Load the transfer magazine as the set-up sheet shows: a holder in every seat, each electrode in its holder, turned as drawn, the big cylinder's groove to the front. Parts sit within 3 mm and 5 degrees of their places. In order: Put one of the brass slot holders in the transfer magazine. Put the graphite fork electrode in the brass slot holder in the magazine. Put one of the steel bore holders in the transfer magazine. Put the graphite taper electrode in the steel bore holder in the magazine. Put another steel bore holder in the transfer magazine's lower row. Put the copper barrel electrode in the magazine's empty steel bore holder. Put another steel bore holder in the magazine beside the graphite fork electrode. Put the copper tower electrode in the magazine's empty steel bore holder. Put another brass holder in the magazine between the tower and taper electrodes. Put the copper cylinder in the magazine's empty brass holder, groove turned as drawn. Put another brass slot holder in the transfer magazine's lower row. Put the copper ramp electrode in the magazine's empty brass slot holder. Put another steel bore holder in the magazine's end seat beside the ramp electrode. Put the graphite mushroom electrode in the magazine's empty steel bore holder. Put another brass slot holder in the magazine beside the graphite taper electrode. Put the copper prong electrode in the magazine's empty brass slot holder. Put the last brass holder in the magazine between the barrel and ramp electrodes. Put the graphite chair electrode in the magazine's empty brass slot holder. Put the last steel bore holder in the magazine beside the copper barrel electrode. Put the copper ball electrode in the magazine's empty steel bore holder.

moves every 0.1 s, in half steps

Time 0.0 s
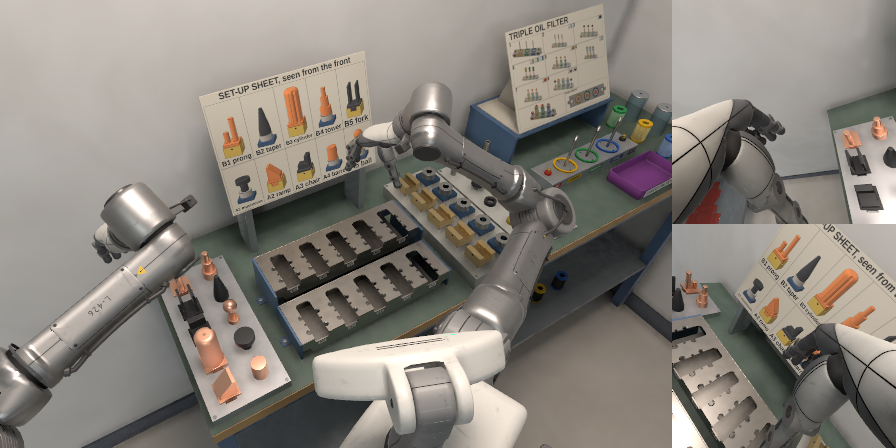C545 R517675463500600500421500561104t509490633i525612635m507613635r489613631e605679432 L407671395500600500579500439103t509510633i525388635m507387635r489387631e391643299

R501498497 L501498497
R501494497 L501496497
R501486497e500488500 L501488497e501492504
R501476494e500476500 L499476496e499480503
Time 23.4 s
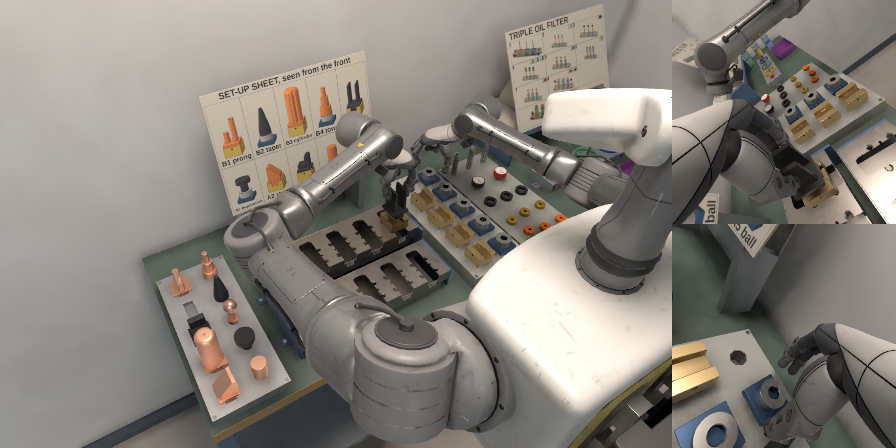C545 R566724532500600500414500550067t512510634i526593636m507592636r489544571e638672448 L534698473500600500413500450028t515470634i526426635m508426636r489453560e465652388

L499498496t502469489
Lt502469489
R501498497i500499500m500498500 Lt502469489
R501510497t501504500i500496500m500495500 L501498494503498501500t502469489
R499520498501500502500m500495500 L502502492506498501500t502469489
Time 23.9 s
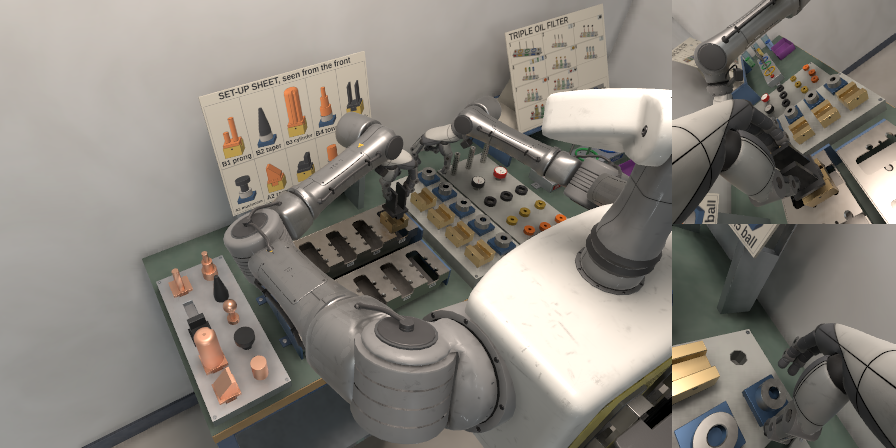C545 R566725532500600500414500550064t512511634i526591636m507590636r489544571e637672448 L534698473500600501413500450028t515470634i526426635m508426636r489453560e465652387

R498526497t501504500i500496500m500495500 L502512492t502469489
R499522496t501504500i500495500m500496500 L499522496t502469489
R499514496t501504500i500495500 L501524497t502469489
Rt500501500i500499500 L501518497t502469489
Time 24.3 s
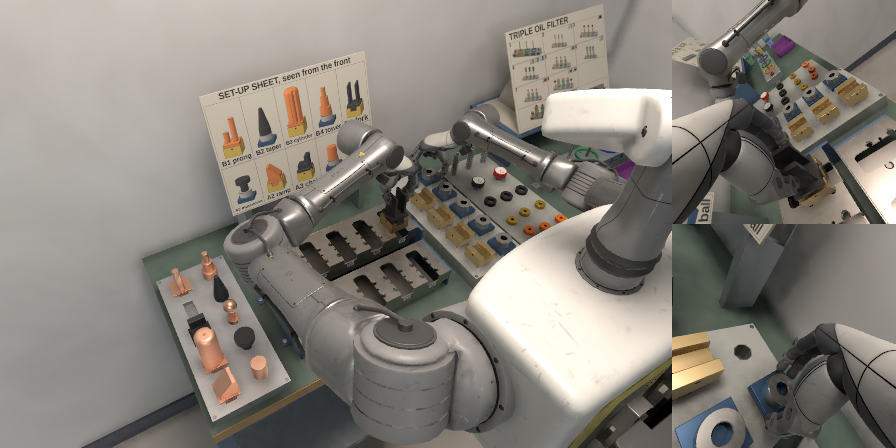C545 R566730532500600500413500550053t513516634i526585636m507585636r489544571e636674447 L534702473500600502414501450028t515470634i526426635m508426636r489453560e465655386

Rt500505499i499497499m500496499 L499508496t502469489
Rt500501500i500499500m500499500 Lt502469489
Lt502469489
Lt502469489
Rt500501500i500498500m500498500 Lt501476492i498511497m499513495
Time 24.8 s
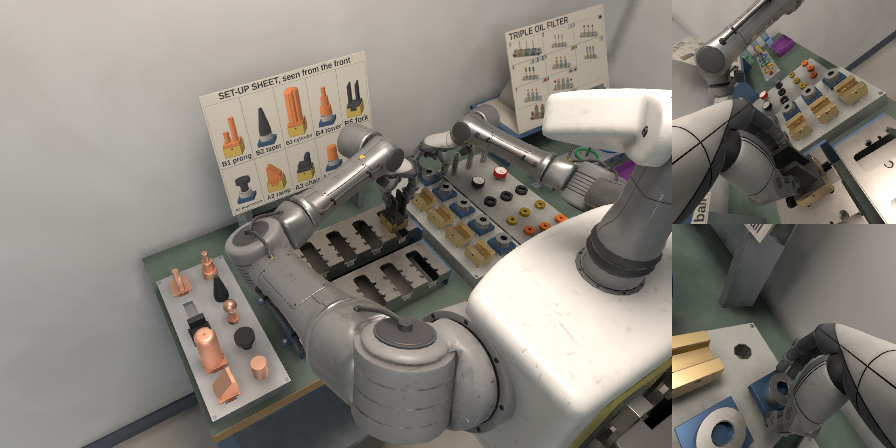C545 R566730532500600500414500550050t513517634i526584636m507583636r489544571e636674447 L534703473500600502414501449028t515470634i526426635m508426636r489453560e465656386

Rt501505500i500494500m500494500 Lt500492498i499504499m500505499
R501494497 L498498497t500501500i500499500m500499500
Rt501504500i500494500m500494500
Rt501504500i500494500m500494500 Li500499500m500499500
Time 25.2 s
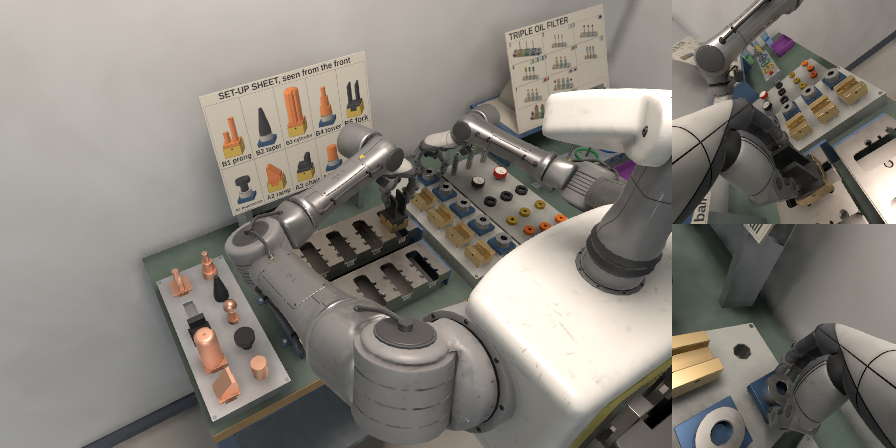C545 R566730532500600500414500550038t514523634i526577636m507576636r489544571e636674447 L534703473500600502414501449032t515473634i526424635m508424636r489453560e465656386

Rt501504500i500497500m500494500 Lt500501500
Rt501504500i500500499m500500499 L501494497t500502500i500497500m500498500
Rt500505499i499495499m500496498 L501484497t499508499i500493500m500494499r500501503
Rt501517496i498489497m499490496r500500498 L501468497t499509500i500490500m499491499r500501506
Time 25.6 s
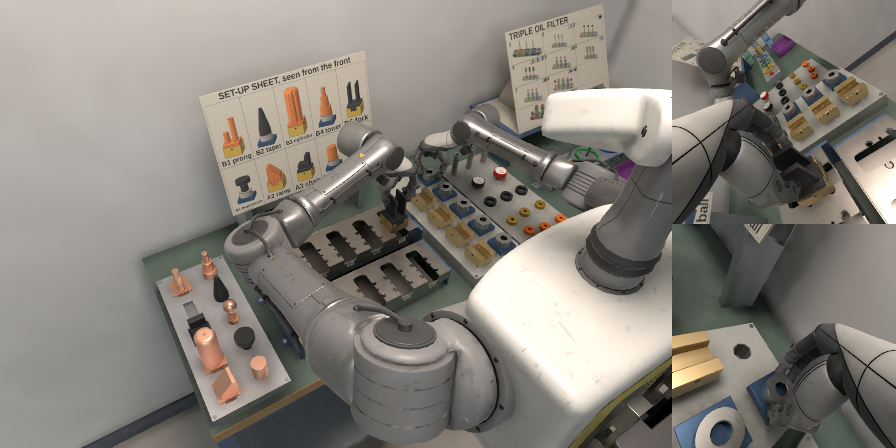C545 R566730532500600500414500550034t514525634i526575635m507574635r489544571e636674447 L534701473500600502414501449042t514478634i526419635m508420635r489454562e465655386

Rt502527492i498483496m499484495r500500497 L498452497t499507500i500493500m499494500r500501506
R498492497t503530490i498483495m499484494r500500497 L497440495i500498500r500501506
R498476497t503531490r500500497 L490440492500498500500i500501500r500502504e488464508
R499454496t503531490r500500497 L480450487500496500500r500502504
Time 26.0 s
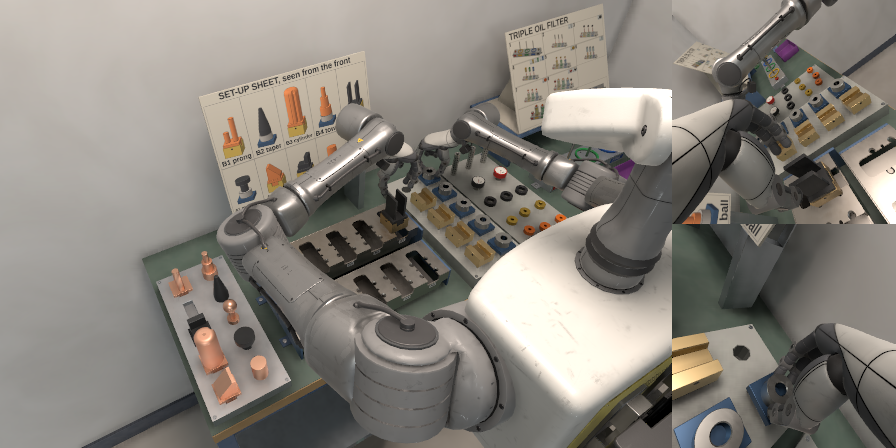C545 R566728532500600500414500550031t515526634i526573635m506572635r489544567e636674447 L533690472499600502414501449051t513482634i526415635m507415636r489456570e463650387

R498428494t503530490r500500497 L461466480500490500500
R492412488t502531490r500501497 L444482472500486500500
R475412473t502530490r500501497 L429498468499482498500
R455422453t502530490r500501497 L419510464497478499500
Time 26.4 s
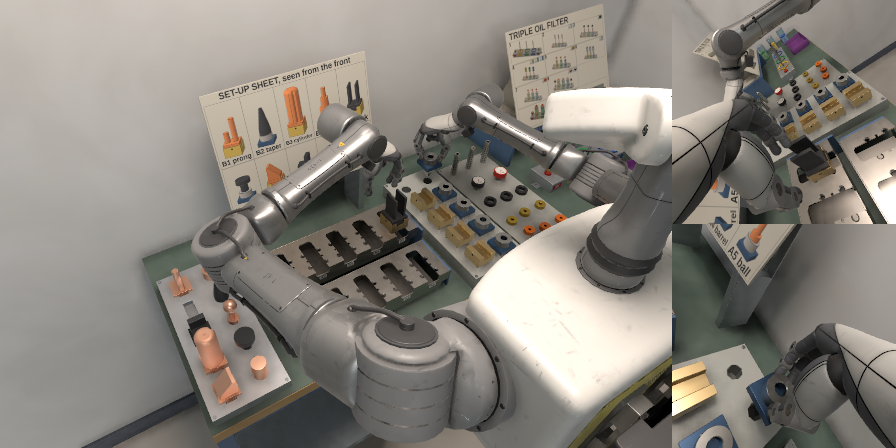C545 R563712529500600500414499550031t514526634i526573635m506572635r489545563e640670449 L521688467500600502420501440051t513483634i526415635m507415636r489457571e454649381

R439436435t502531490 L415514465498476501500
R430446426t502531490r500501498 L417516463500476500500
R426452419t502530490r500502499 L418518462500476500500
R425452418t502530490 L417518463500476500500
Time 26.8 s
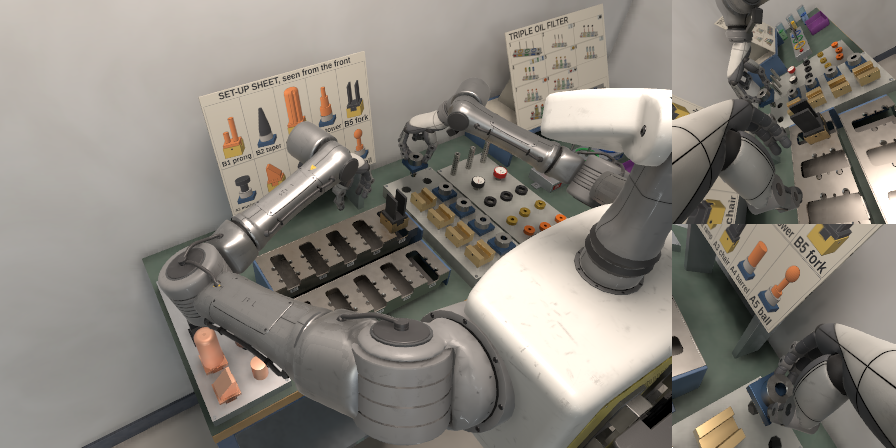C545 R549702514500600501414500550031t515526634i526573635m506572635r489546560e639671448 L504692461499600502432501427051t513483634i526415635m507415636r489457571e443652368

R425452418t502531490 L417518463498478501500
R425454418t502531490 L417520463497478499500
R425454418t502530490 L417520463499476498500
R423456419t502531490 L417520463500476500500
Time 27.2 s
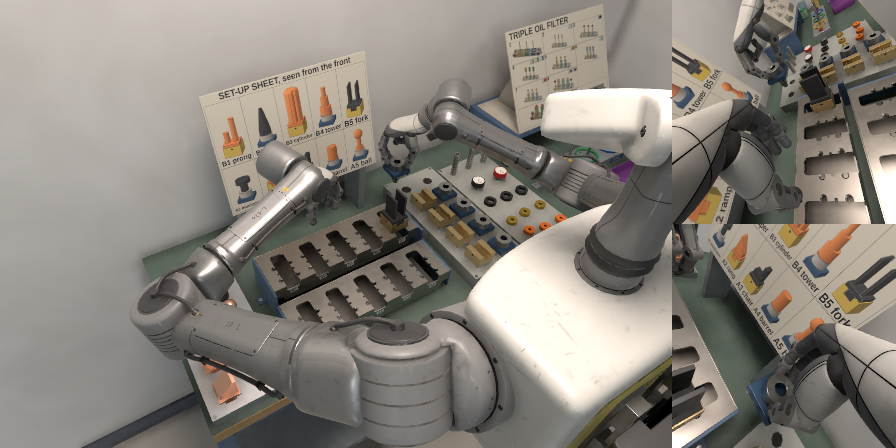C545 R534694498500600501414499550031t514526634i526573635m506572635r489547560e632673449 L486696454500600501445501416051t513483634i526415635m507415636r489457571e436655355

R422458417t501531490 L417518463500476500500
R424464416t501531490 L418518465500476500500
R423476414t501531490m500486495 L418520465498476501500e477498446
R421488415t501531490 L419520464498478501500
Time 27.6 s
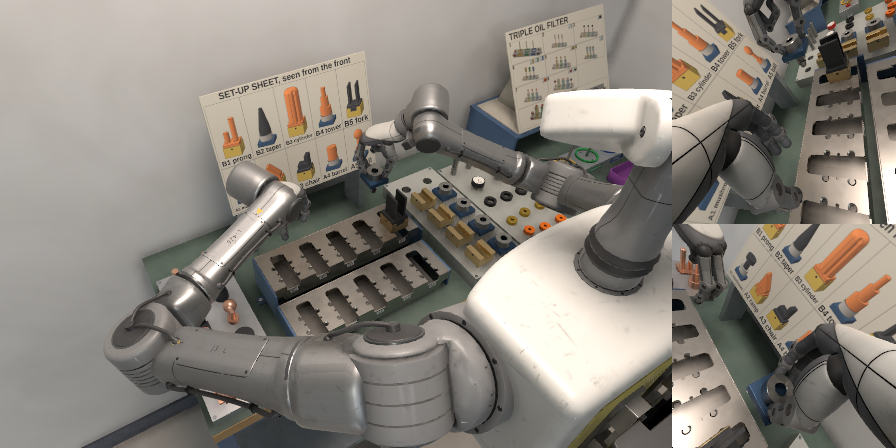C545 R518688481500600500414499550031t515526634i526573635m507572635r489547560e620674449 L469700447500600500460500408051t513483634i526415635m507415636r489457571e430656342

R421500415t501531490 L419518464500478500500
R423510414t501530489 L419520464500476500500
R423516414t501530489 L419520464500476500500
R424520416t501530489 L421518466500476500500
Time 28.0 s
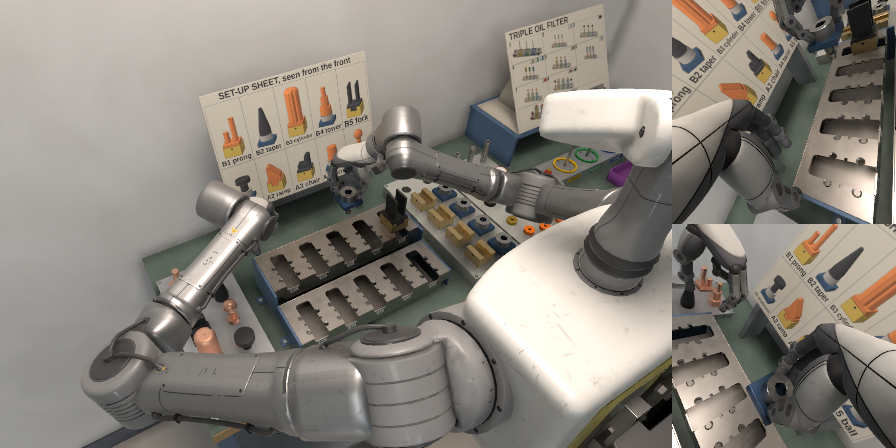C545 R502691464500600500414500550031t515526634i526573635m507572635r489547560e605678446 L452704440500600500476500403051t513483634i526415635m507415636r489457571e427656330

R427524416t501530490 L421518466498476501500
R428528418t501530490 L421520466498476501500
R434534424t501530490 L421522466500476500500
R442542433t501530490 L423524466501478502500
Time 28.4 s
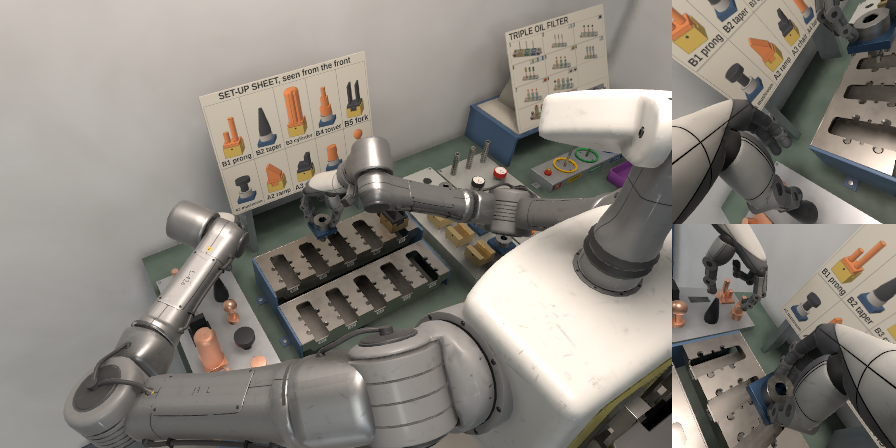C545 R487698448500600500414500550031t515526634i526573635m507572635r489547560e591682439 L435709433501600500493500400051t513483634i526415635m507415636r489457571e425656321

R463556455t501530490 L434530471501482502500
R484566479t500530490 L447534477499488503500
R499564496t500530490 L470532486500494500500
R504550499t500530490e511514491 L488530493
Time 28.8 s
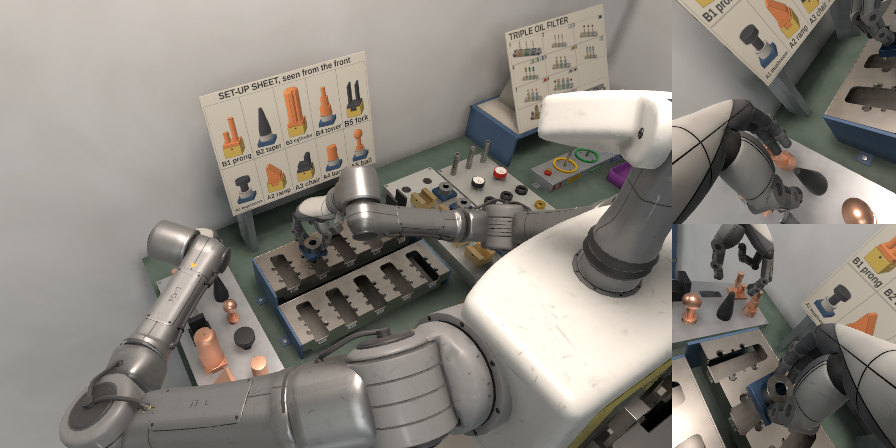C545 R483711444500600500414500550031t515526634i526573635m507572635r489547560e589688433 L426716429501600500500500400051t513483634i526415635m507415636r489457571e425658316

R506526498t500530490 L499516498
R504506499500500500500t500530490 L501504497
Rt500530490
Rt500530490
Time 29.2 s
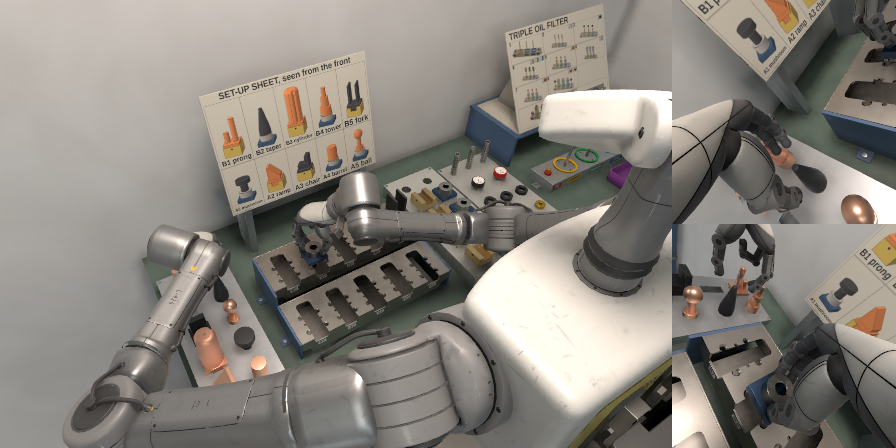C545 R483714444500600500413500550031t515526634i526573635m507572635r489547560e590689432 L425718429501600500500500400051t513483634i526415635m507415636r489457571e425659315

Rt500530490
Rt500530490 L504498499
Rt500530490 L506498501
R506496501t500530490 L508498502
Rt500530490 L508496502
